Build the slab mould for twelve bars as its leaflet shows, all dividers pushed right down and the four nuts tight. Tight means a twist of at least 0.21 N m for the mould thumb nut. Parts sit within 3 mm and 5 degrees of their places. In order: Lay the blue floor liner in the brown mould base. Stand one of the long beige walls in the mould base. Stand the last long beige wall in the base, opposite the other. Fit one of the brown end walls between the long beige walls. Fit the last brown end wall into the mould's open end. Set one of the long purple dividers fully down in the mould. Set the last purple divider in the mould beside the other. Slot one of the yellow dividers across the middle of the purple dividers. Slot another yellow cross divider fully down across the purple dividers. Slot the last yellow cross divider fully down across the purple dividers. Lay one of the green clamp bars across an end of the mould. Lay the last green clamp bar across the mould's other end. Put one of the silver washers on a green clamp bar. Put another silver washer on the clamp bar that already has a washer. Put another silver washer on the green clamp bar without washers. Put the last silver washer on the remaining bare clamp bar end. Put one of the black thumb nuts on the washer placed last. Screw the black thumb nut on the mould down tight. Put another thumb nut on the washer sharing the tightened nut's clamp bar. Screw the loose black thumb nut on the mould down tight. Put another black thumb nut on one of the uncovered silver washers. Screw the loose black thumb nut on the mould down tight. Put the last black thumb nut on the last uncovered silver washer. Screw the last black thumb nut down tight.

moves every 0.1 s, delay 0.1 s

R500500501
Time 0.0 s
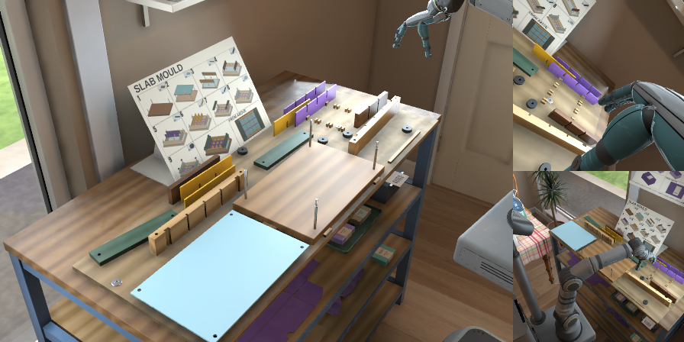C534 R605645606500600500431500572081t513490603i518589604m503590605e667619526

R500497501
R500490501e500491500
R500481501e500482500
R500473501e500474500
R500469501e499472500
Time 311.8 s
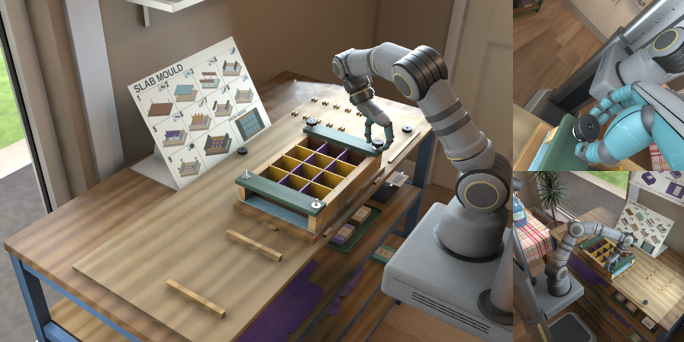C534 R578691560500600500566500425034t513516605i520563605m505563605e582619508

R511500499500496500500
R518499503500487500500
R523499504500480500500
R525499501500475500500
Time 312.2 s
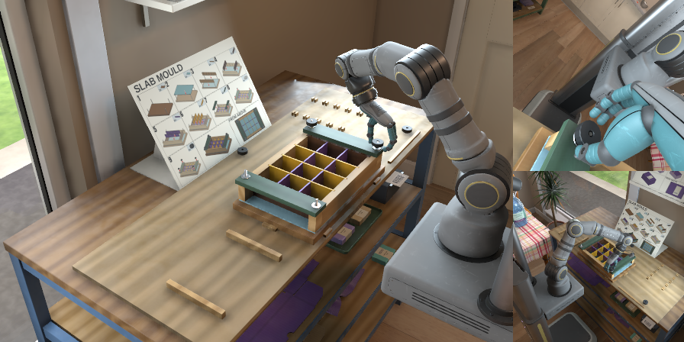C534 R582691561500600500572500431039t511512605i520563605m505563605e584617507

R522500494500474500500t503507499
R515500488500473499500t501511499
R505500484500473499500t497512499
R495500485500472499500t494510499
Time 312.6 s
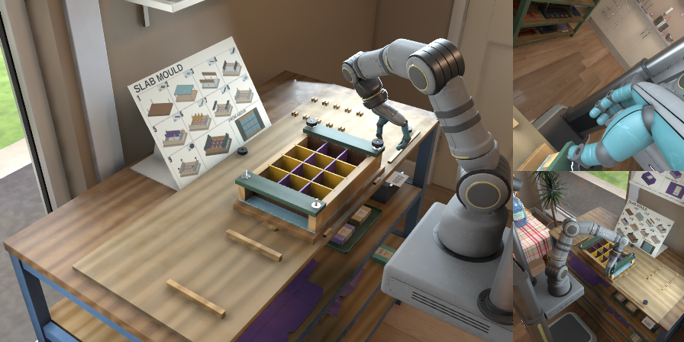C534 R589691559500600500589500454036t520514604i520563605m505563605e591611501

R487500490500472500500t491505499
R481501498500472500500t492499500
R480501508500472500500t494495501
R482500516500473499500t497494501
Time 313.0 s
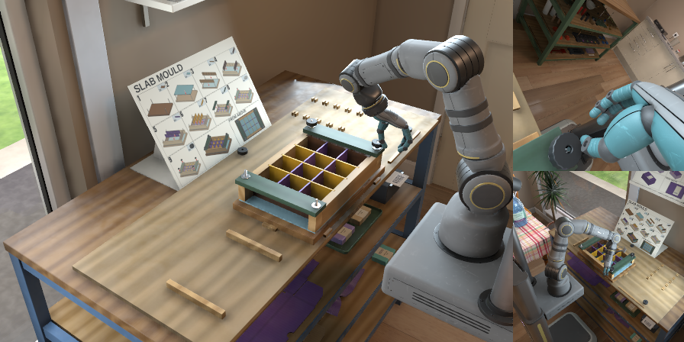C534 R585691556500600500599500484026t511524603i520563605m505563605e594609497

R488500523500473500500t500493501
R496500527500473500500t503493501
R505500526500473500500t506495501
R513500522500474500500t508498501
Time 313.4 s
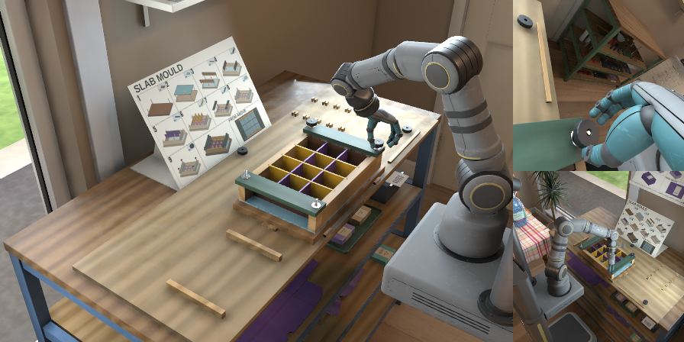C534 R581691563500600500599500516037t505513604i520563605m505563605e594609497

R518500514500474500500t509503501
R520500506500474500500t506508500
R517500496500473500500t502511500
R512500488500473500500t497513499
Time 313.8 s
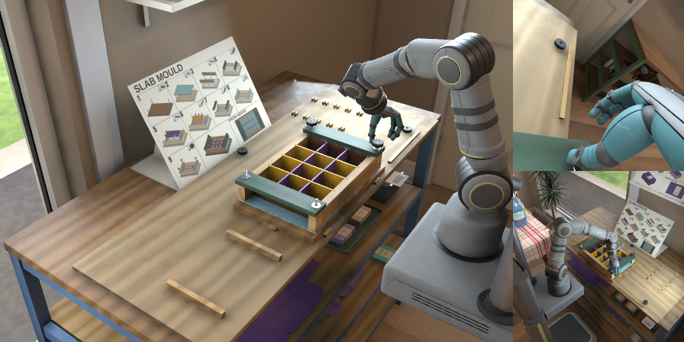C534 R586691568500600500589500545042t521508605i520563605m505563605e603606495

R503501484500473500500t494511499
R493501482500473499500t489504500
R483501487500473499500t490496501
R476501494500473500500t488491502
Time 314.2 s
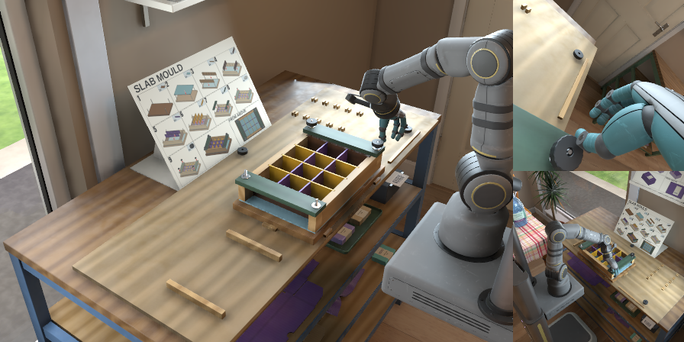C534 R587691564500600500572500570020t518530602i520563605m505563605e615604492

R473501503500472500500t491485502
R473501512500472500500t497482503
R479501519500473500500t504484502
R488501524500474500500t509492502
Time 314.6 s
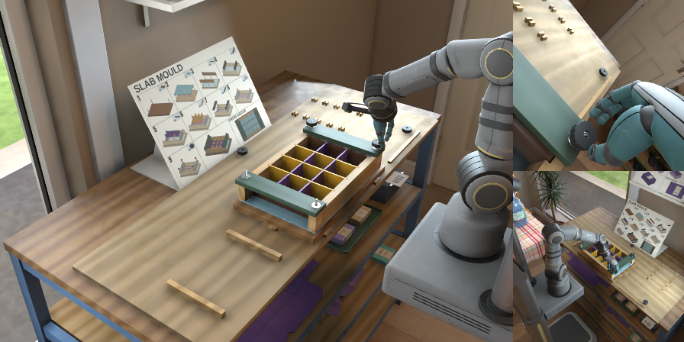C534 R579691564500600500546500589036t500514603i520563605m505563605e616604492

R499500523500474501500t512500501
R508500519500473501500t511506501
R514500512500473501500t508513500
R517501503500473500500t501516500
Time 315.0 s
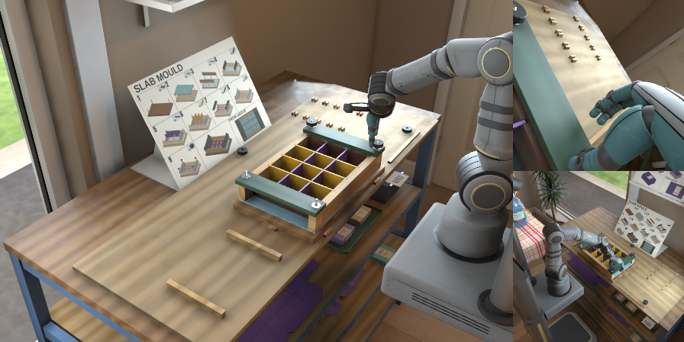C534 R578691570500600500517500599048t519502604i520563605m505563605e620604492

R515501493500474500500t497516500
R512501485500473499500t490513500
R505501480500473499500t485506501e543509495
R496501478500472499500t483495502e538509499
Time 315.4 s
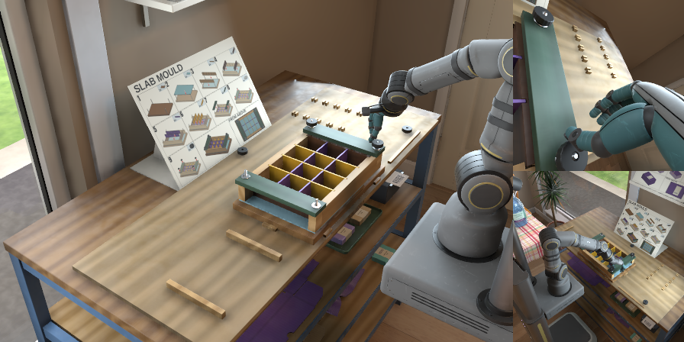C534 R581691569500600500487500599020t529530601i520563605m505563605e632605490

R491501480500477500500t485485504e528508502
R492502486t483476505e516505502
R497501490499493500500t485468506e509503501
Rt487462506e506502500
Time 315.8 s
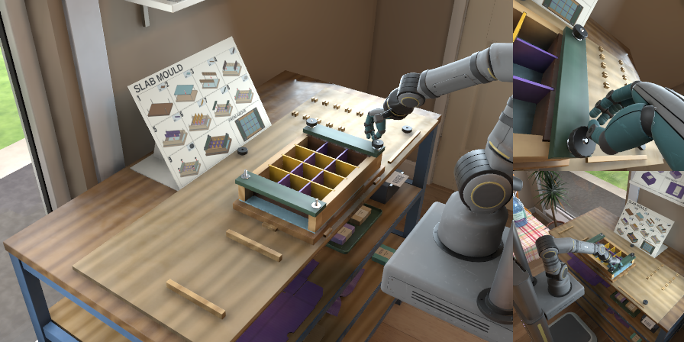C534 R578691565500600501464499593008t514542597i520563605m505563605e638607491

Rt489456506
Rt491450505
Rt492446503
R507502493t493444501
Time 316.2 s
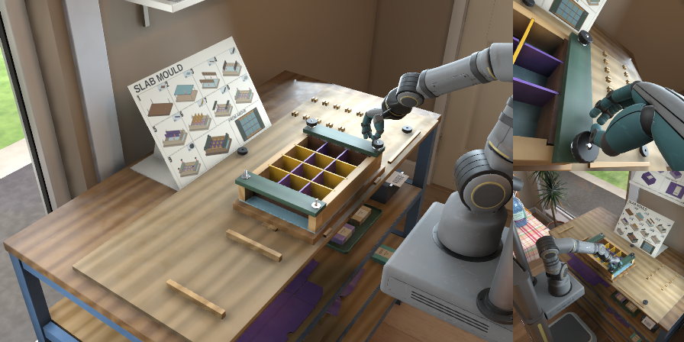C534 R577690565499600501463499593013t510537599i520563605m505563605e639607491

R505503493t496449499
R498504494t498453497
R491505496t499458496
R487505501t501464496
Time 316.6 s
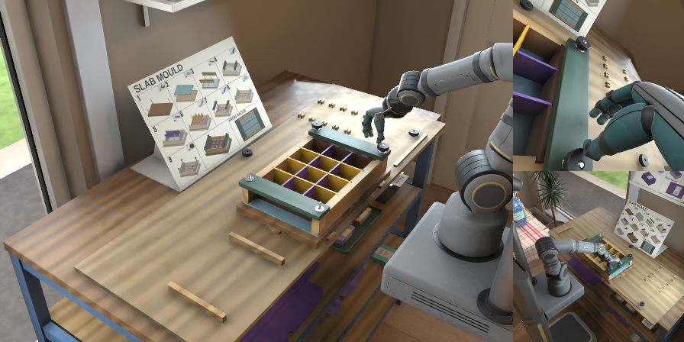C534 R577690565499600501462499593028t505522604i520563605m505563605e637607491

R488504506t506469497
R494503512t509474498
R502502516t508484498
R511501517t504498498
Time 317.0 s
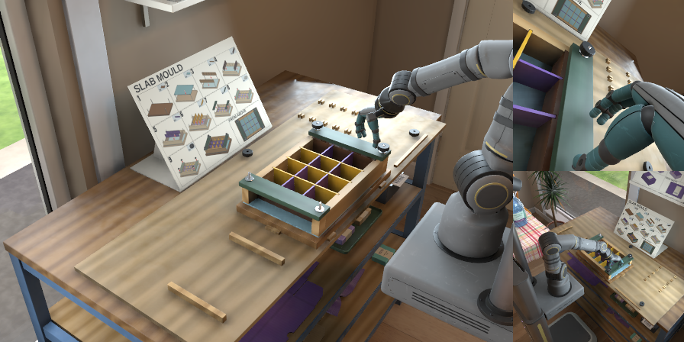C534 R573691567500600500462500593052t512498603i520563605m505563605e631605493

R517501513t502506499
R520500505t499511499
R520500496t497508500
R515500488t497507500
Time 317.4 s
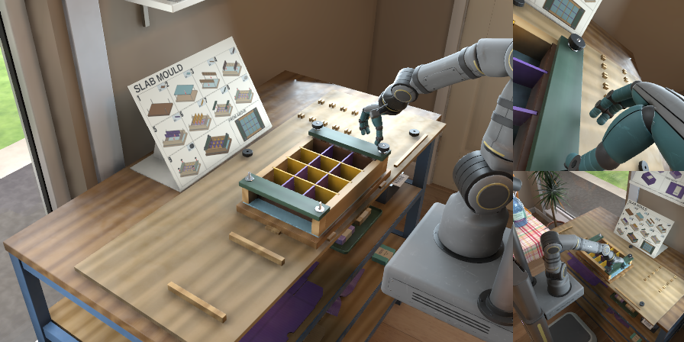C534 R578691571500600500463500593045t516505602i520563605m505563605e634606493

R508501482t496505500
R499501480t496502500
R491501481t498499501
R483501487
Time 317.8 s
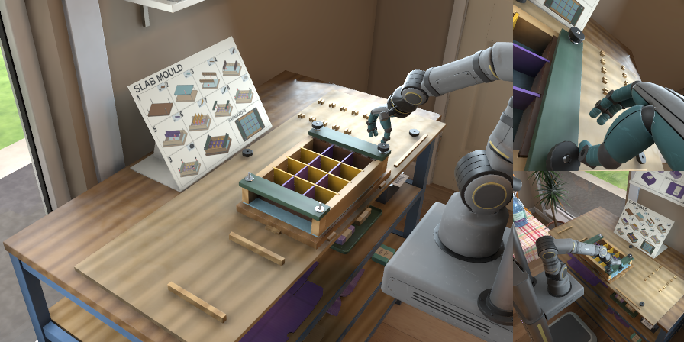C534 R581691566500600500463500593028t509522600i520563605m505563605e638607490

R479501493t505490503
R479502502t508487504e480495508
R483502510t509485504e478495510
R492502517t506489503
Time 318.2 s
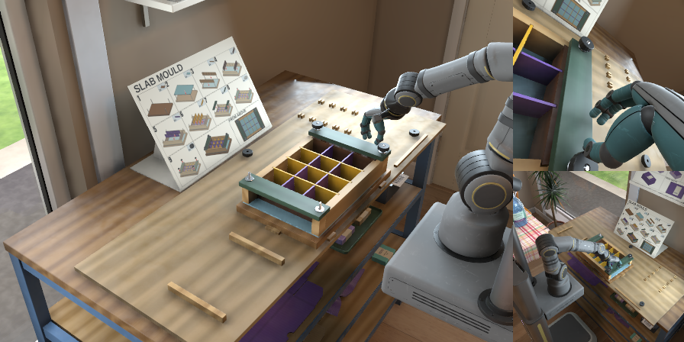C534 R575691564500600500463500593033t512517603i520563605m505563605e633606492

R500500520t501499501
R509500518t498503501
R515500513t497505500
R519500504
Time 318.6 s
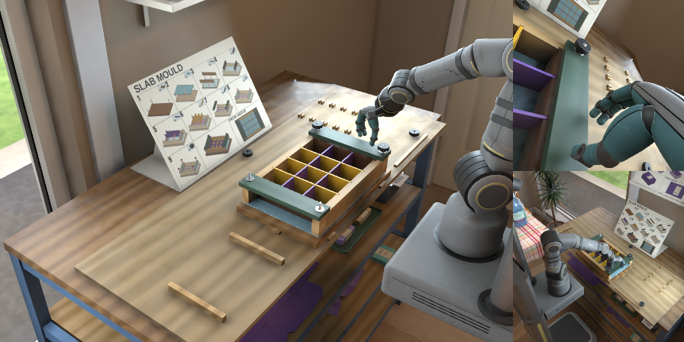C534 R574691570500600500463500593037t515513604i520563605m505563605e629605494

R519500495
R514500487
R507500483
R498500482
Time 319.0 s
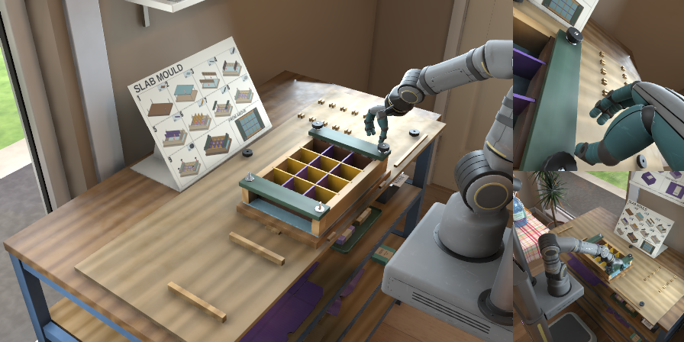C534 R581691568500600500463500593034t513516604i520563605m505563605e636606491

R490500483
R483501487t502493501
R479501493t506488502
R479502501t508484503
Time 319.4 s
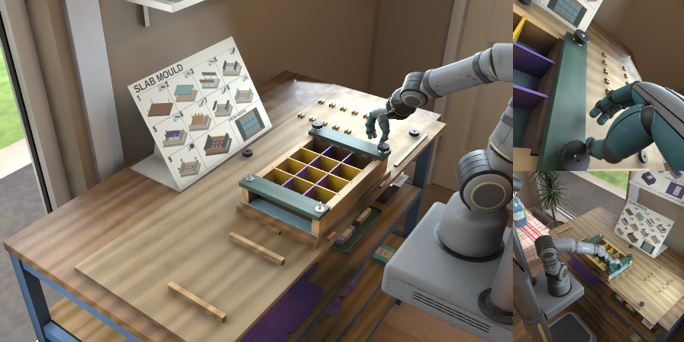C534 R578691565500600500463500593022t507528602i520563605m505563605e636606490

R484502510t508482503
R492501518t504488501
R500500521t499499500
R509500518t497504500
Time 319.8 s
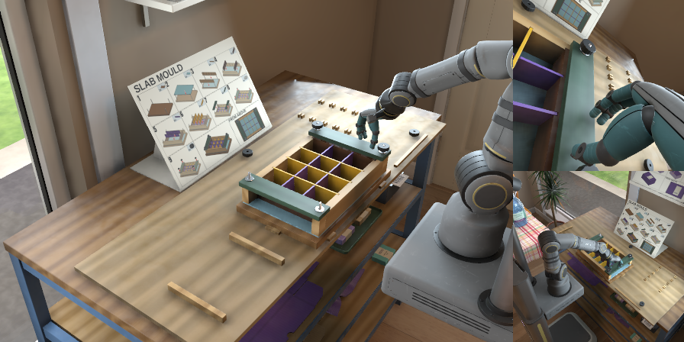C534 R573691567500600500463500593040t516510605i520563605m505563605e628605493

R515500513t497506500
R513499512
R510500510
R512500503
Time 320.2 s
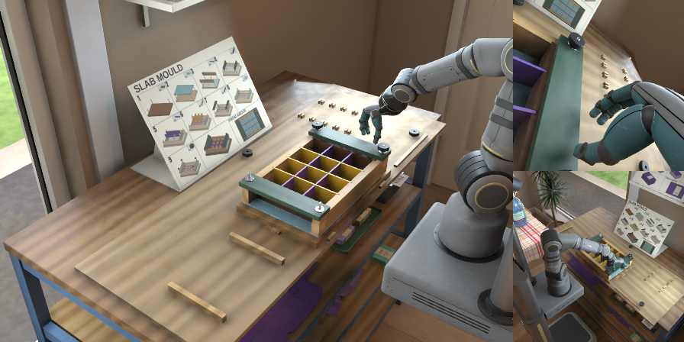C534 R577691572500600500463500593034t513516605i520563605m505563605e629605494

R517501493e523505494
R517500481
R511499475
R498499473
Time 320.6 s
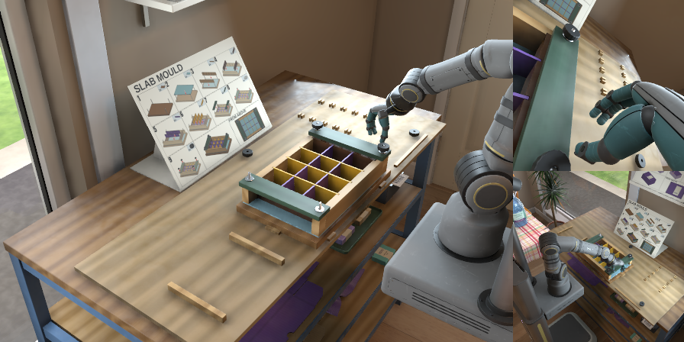C534 R582692570500600500463500593034t513516605i520563605m505563605e634606492

R487499476
R485500483
Rt508491501
Rt511488502
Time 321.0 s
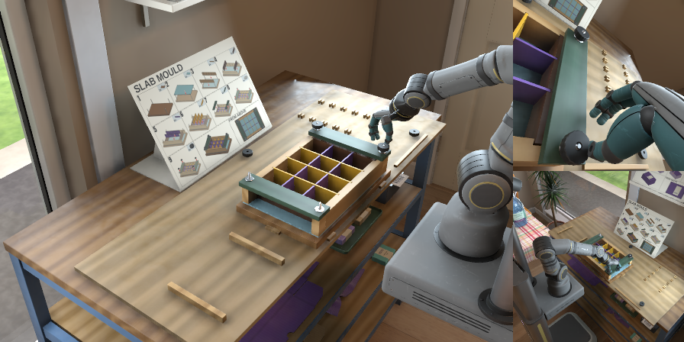C534 R581691563500600500463500593025t501525602i520563605m505563605e638607487

Rt514486502
Rt516485503
Rt519483503
Rt515498504i500495500m500495500
Rt513499503
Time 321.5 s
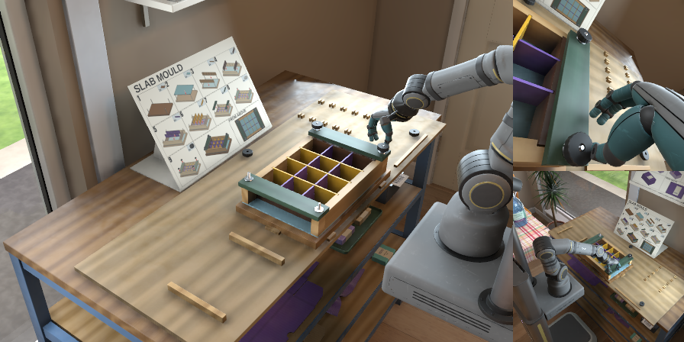C534 R581691563500600500462500593026t500525601i520563605m505563605e638607488

Rt513501503i500495500
Rt513501503i500495500m500495500
Rt512499503i500495500m500495500
Rt510498503i500495500m500495500
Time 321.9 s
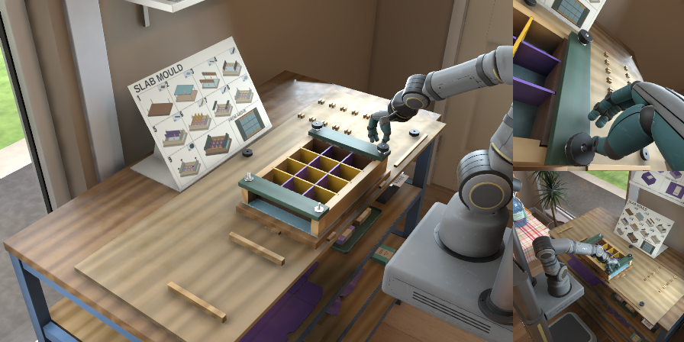C534 R580691562500600500462500593009t504535601i520556606m505557605e638607487

Rt507497503i500494500m500495500
Rt504497503i500494500m500495500
Rt503498502i500494500m500495500
Rt502499502i500494500m500495500
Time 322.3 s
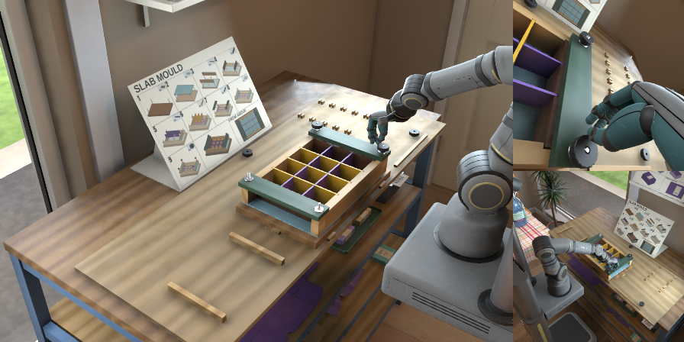C534 R579691562500600500463500593000t511539603i520549606m505550605e638607487

Ri500494500m500495500
Ri500494499m500495500
Rt501498501m500494500
Rt502506498i499493498m500495498
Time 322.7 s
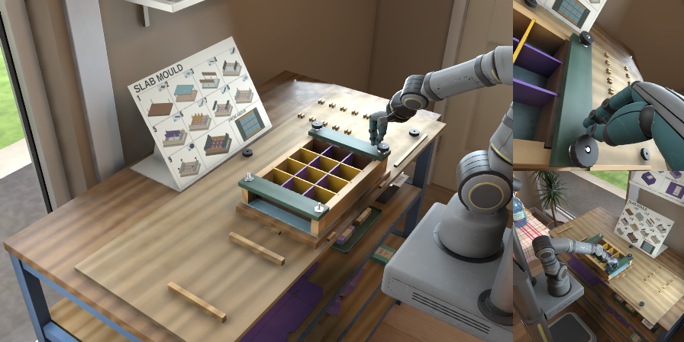C534 R579691562500600500463500593000t512539604i520544606m506546606e638607487

Rt503516493i497490496m499491495
Rt503521490i496488495m499489493
Rt503519490
Rt503515492i498491496m498492495
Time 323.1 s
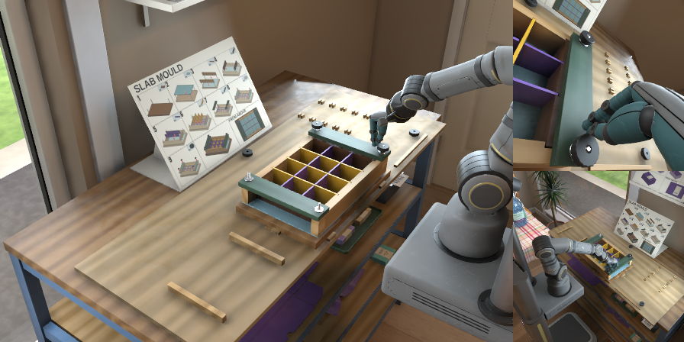C534 R579691561500600500463500593000t512541603i519541605m507544605e638607487

Rt502507496i500495498m497496497
Rt502502498i500498499m498498499
Rt501497500i499501500m500501500
R499500501
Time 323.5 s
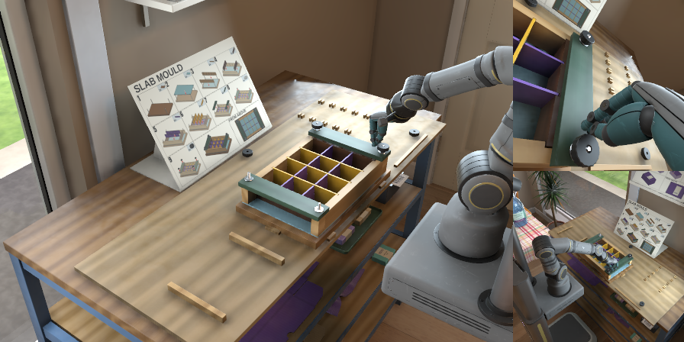C534 R579691561500600500463500593000t513541602i521541605m504545605e638607487

Ri500499500m500499500
Rt501499500i500499500
hold
Rt501505498i499496499m500496498
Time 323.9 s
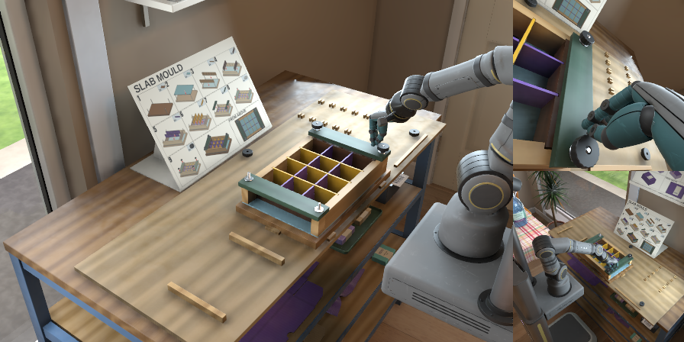C534 R579691562500600500463500593000t512540602i521542606m504546606e638607487

Rt503517491i497490496m499490494
Rt505523487i495487494m499487492
Ri495489494
hold
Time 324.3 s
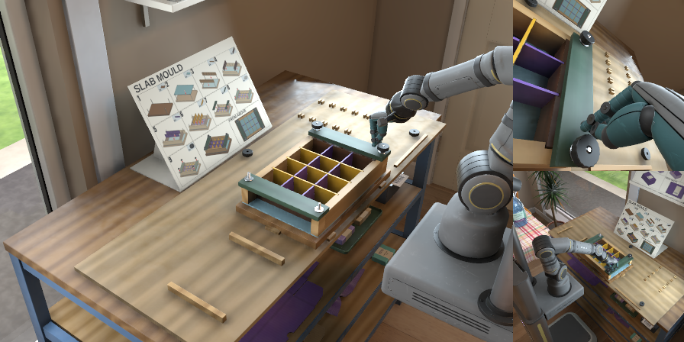C534 R579691561500600500463500593000t513545600i519539604m505541603e638607487

Rt504519489
Ri499488494m498491494
Rt506522488i499489494m497490493
hold
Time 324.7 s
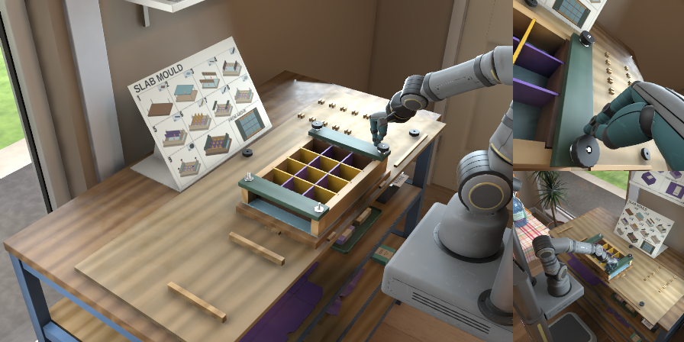C534 R579691561500600500463500593000t512543601i517538604m505542603e638607487

hold
hold
Rm498489494
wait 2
R499496500
R499493500
R499488501
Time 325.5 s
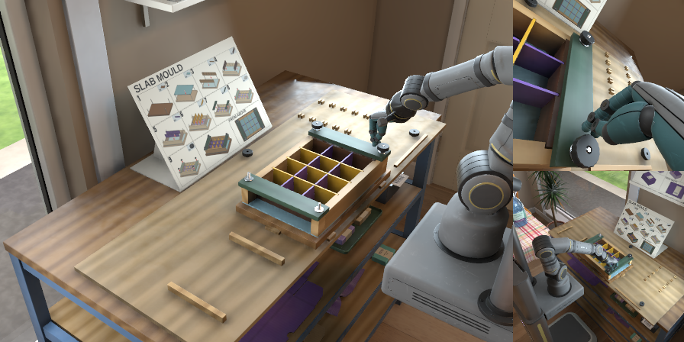C534 R579691561500600500463500593000t514546601i520539604m506542604e639607487

R500485501
R500484501
R500487501
hold
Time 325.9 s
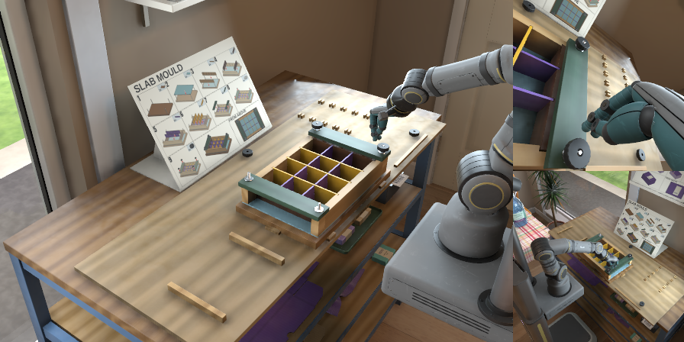C534 R579686561500600500463500593000t514546601i520539604m506542604e642608487

hold
R499499500
hold
hold
hold
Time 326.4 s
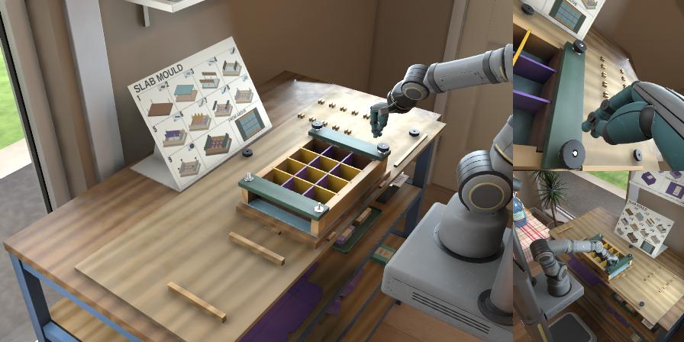C534 R579685561500600500463500593000t514546601i520539604m506541603e642609486

Rt499488503i500509501m500507502
R501500499t498478503i502514502m499514502
R502500497t498474503i502519503m499518503
R503500495t498472504i502519503m500521503
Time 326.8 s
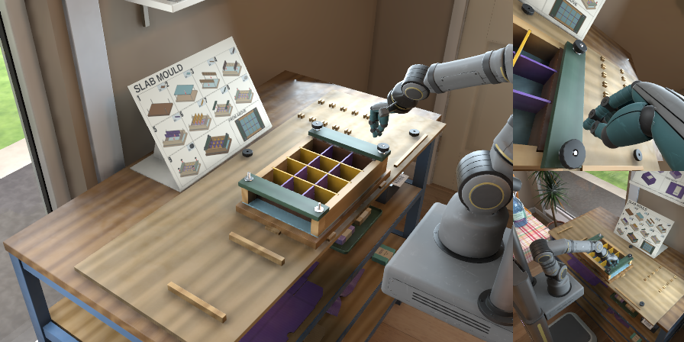C534 R579685561500600500463500593002t513535602i521549606m505551605e643609486

R504500494t499478502i501516501
R505500493i499509499
R505500493t500494500m500503499
R504500493m500501499
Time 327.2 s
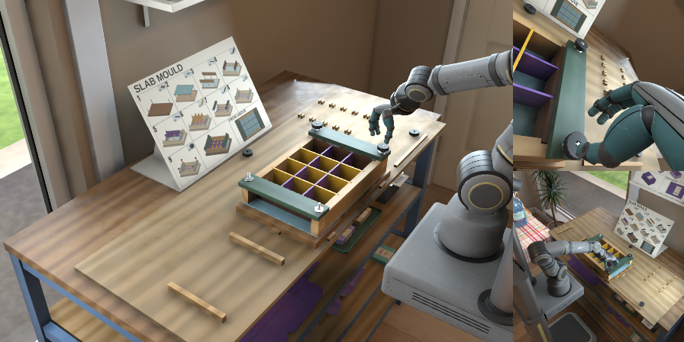C534 R581685559500600500463500593037t512515604i522564606m505565606e645610485

R503500494
Rt501500501i499500500
hold
hold
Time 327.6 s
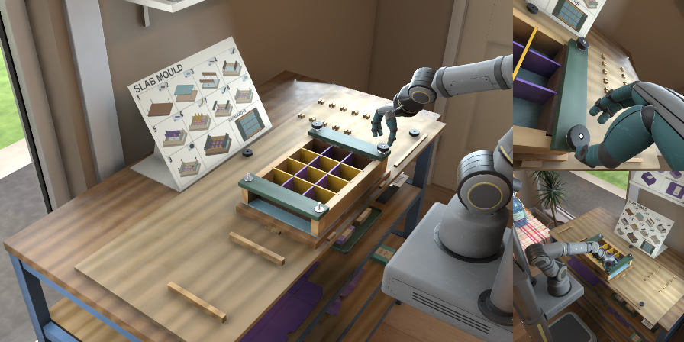C534 R582685557500600500463500593039t512514605i520565606m505565605e648611483

hold
R499500501
R498500502 B498500500
R495500503 B495500500
R493500505 B493500500
R491500507 B491500500
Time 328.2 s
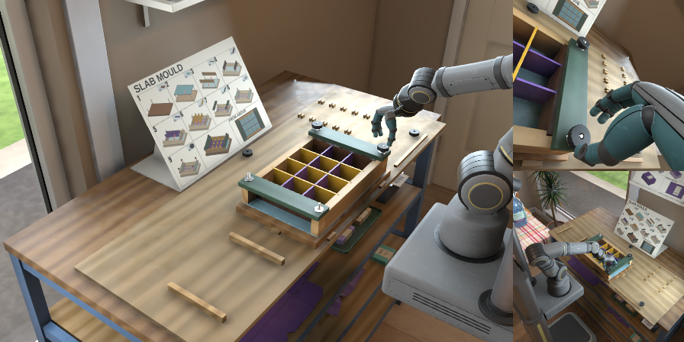C534 R582685556500600500463500593038t512514605i520565606m505565605e647610483

R489500509 B489500500
R487500510 B487500500
R486499510 B485500500
R485500512 B484500500
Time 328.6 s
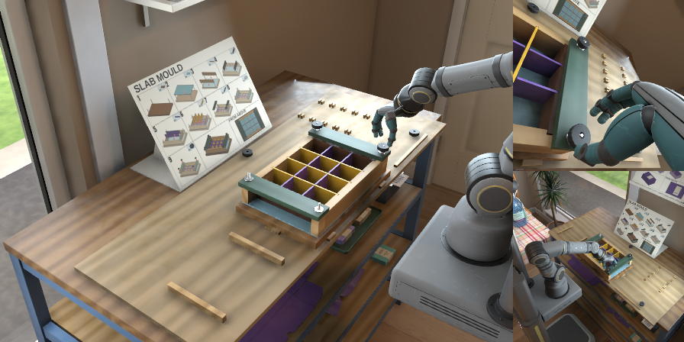C534 R582685556500600500463500593038t513514605i520565606m505565605e646608483

R484500512 B484500500
R483500513 B484500500
R483500513 B483500500
R484500513 B483500500
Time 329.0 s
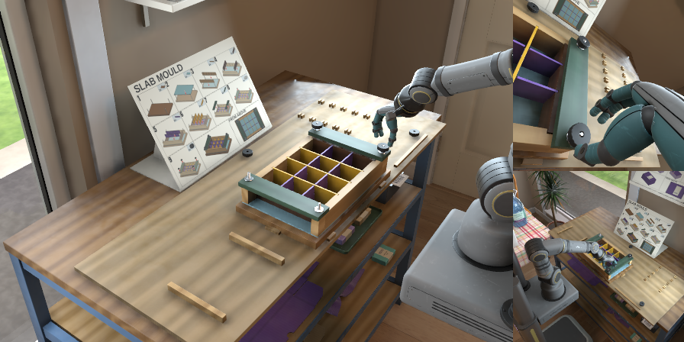C534 R582685556500600500463500593038t513514605i520565606m505565605e644606482

R485500512 B485500500
R486500511 B486500500
R486500510 B488500500
R489500508 B489500500
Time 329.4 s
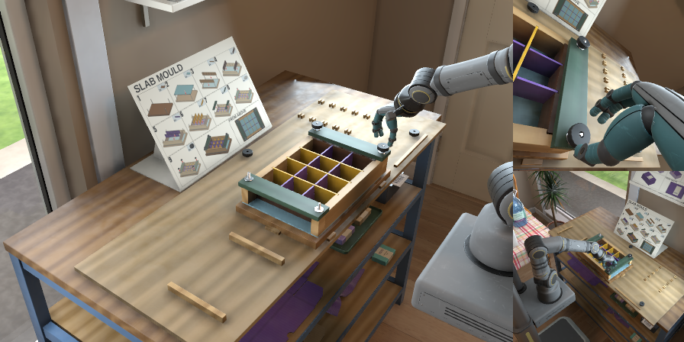C534 R582685557500600500463500593038t513514605i520565606m505565605e641605480

R491500507 B492500500
R493500506 B494500500
R495500504 B496500500
R497500503
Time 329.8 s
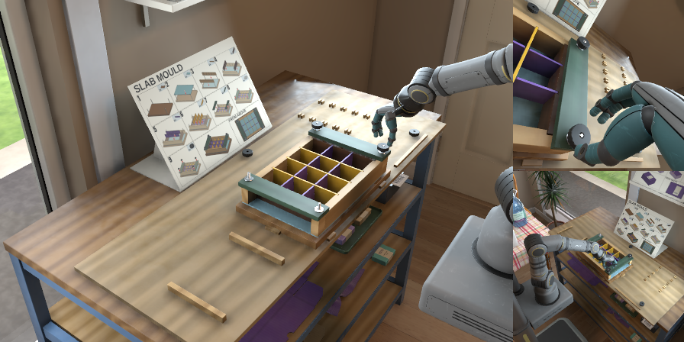C534 R582685557500600500463500593038t513514605i520565606m505565605e640604479

hold
hold
hold
hold
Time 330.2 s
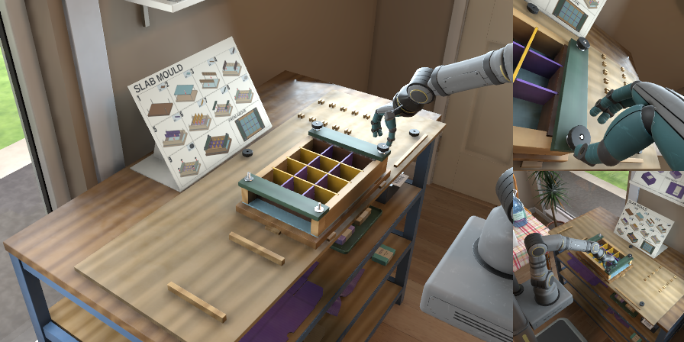C534 R581685557500600500463500593038t513514605i520565606m505565605e639604479

R500502500t500501500i500498500m500499500
R501505500t501507499i499495499m500497499
R502510500t500502500i500498500m500498500
R502513501
R501514501i500501500
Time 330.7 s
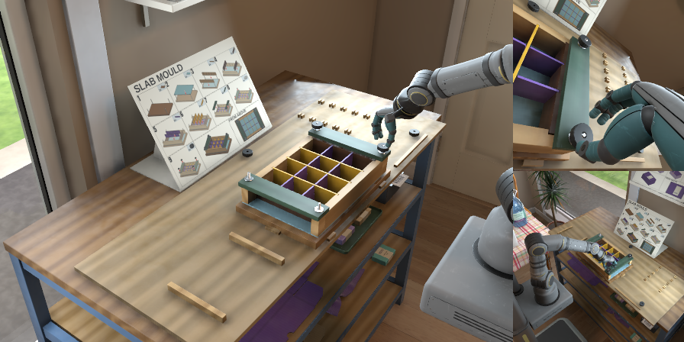C534 R582687557500600500463500593033t513517605i520562606m505563605e638604479

R500512501
R499509504
R497506507
R490503507
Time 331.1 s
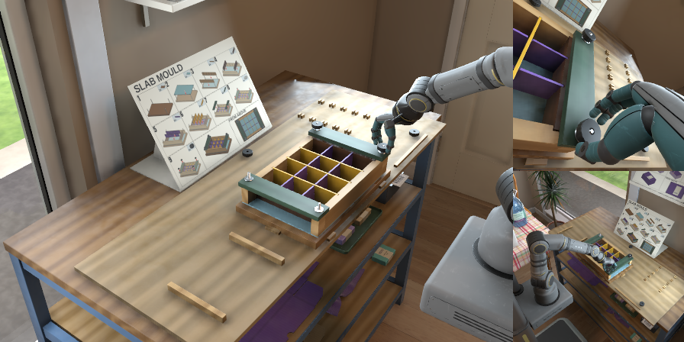C534 R582691558500600500463500593034t513516605i520562605m505563605e634604480

R484501506
R482501509
R483501514t502505499
R491501520t502508499
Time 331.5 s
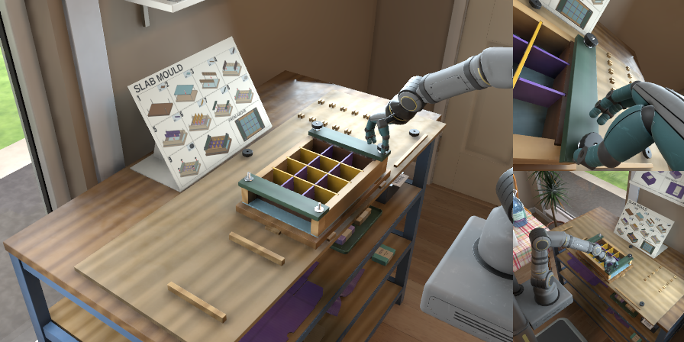C534 R577691560500600500463500593041t513509605i520562605m505563605e626605480

R500500522t501510499
R510500520t499509499
R518500514t496508499
R522501505t494503500
